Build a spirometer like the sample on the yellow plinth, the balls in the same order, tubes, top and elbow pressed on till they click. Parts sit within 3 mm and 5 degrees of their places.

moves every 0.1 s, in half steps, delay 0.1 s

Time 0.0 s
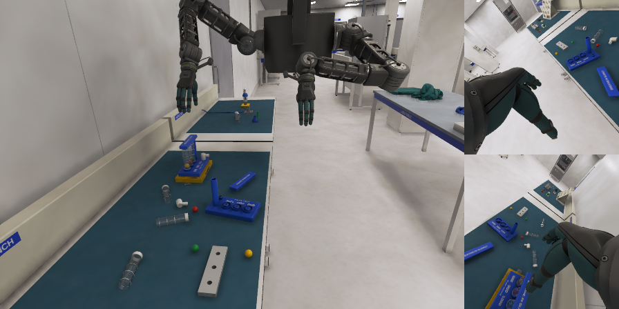C522 R451556518499600500484500401096t515488623i521606624m504606625r487607622e450453615 L560573512500600500517500599096t515512623i521394624m504394625r487393622e655540536

hold
B501500498
B503500493
B505500486
B508500479
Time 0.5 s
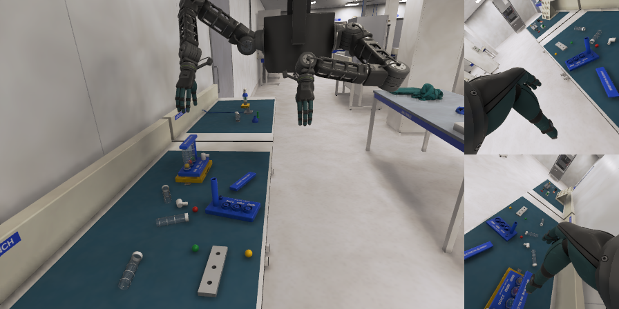C522 R449556519499600500482500402096t515488623i521606624m504606625r487607622e449453615 L558573512500600500518500598096t515512623i521394624m504394625r487393622e654540535

B511500472
B514501465
B517501459
B520502452
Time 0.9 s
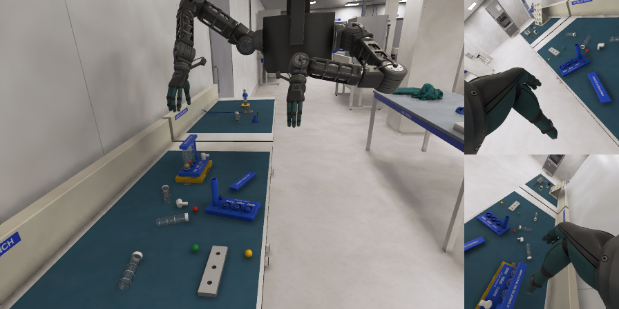C522 R440556526499600500474500403096t515488623i521606624m504606625r487607622e448453621 L548573509500600500526500596096t515512623i521394624m504394625r487393622e646540525

B522503446
B525504441
B528506436
B531508431
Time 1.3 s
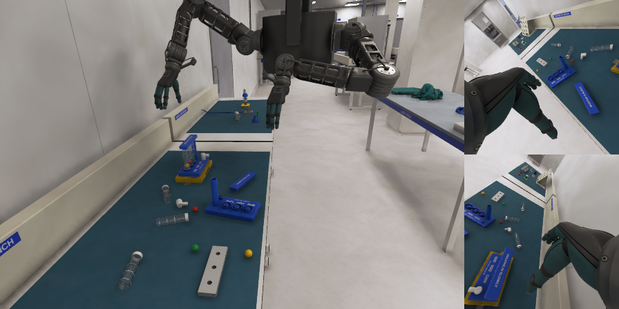C522 R425556540499600500459499409096t515488623i521606624m504606625r487607622e448453631 L528573506500600500542500591096t515512623i521394624m504394625r487393622e629540506

B534510427
B536513424
B537516421
B538518418
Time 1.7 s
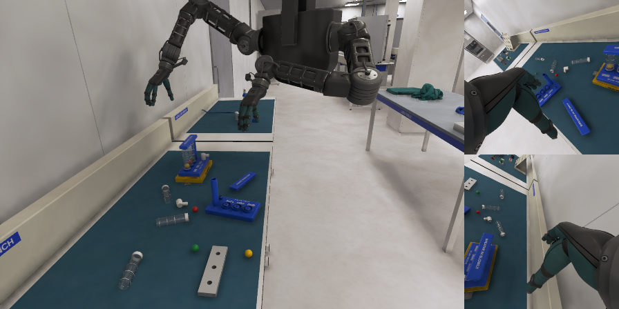C522 R411556559499600500440499420096t515488623i521606624m504606625r487607622e453454643 L505573503500600500560500580096t515512623i521394624m504394625r487393622e603540483

B538521415
B537525413
B536528413
B535530413
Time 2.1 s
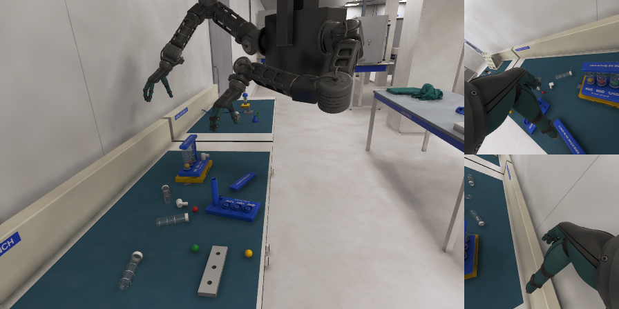C522 R404556582499600500422499437096t515488623i521606624m504606625r487607622e465454653 L481573505500600500578500562096t515512623i521394624m504394625r487393622e572540461

B533531413
B530533414
B527535416
B524535418
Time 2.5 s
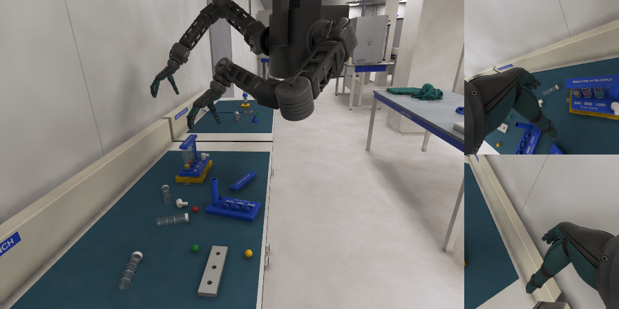C522 R407556605499600500409499459096t515488623i521606624m504606625r487607622e484454659 L462573511500600500591500541096t515512623i521394624m504394625r487393622e538540446

B521534420
B518533423
B515532427
B512530432
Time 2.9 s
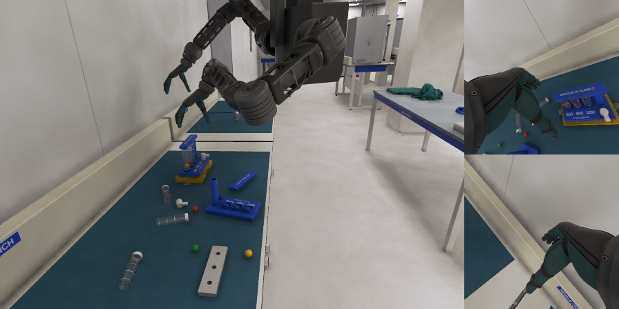C522 R420556624499600500402499481096t515488623i521606624m504606625r487607622e507454658 L452573519500600500598500518096t515512623i521394624m504394625r487393622e510540438

B509528436
B507526441
B505523447
B504520453
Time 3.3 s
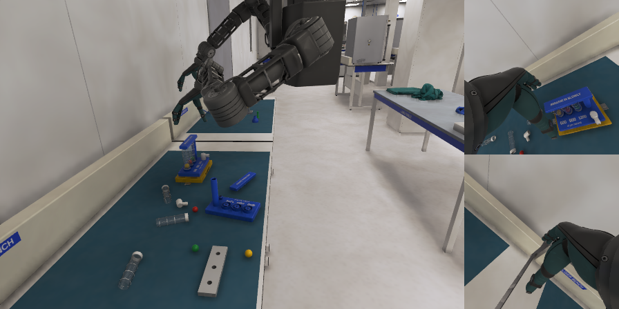C522 R435556637499600500400499500096t515488623i521606624m504606625r487607622e528454654 L448573528500600500600500500096t515512623i521394624m504394625r487393622e489540438

B502516459
B501514465
B501508472
B501503479
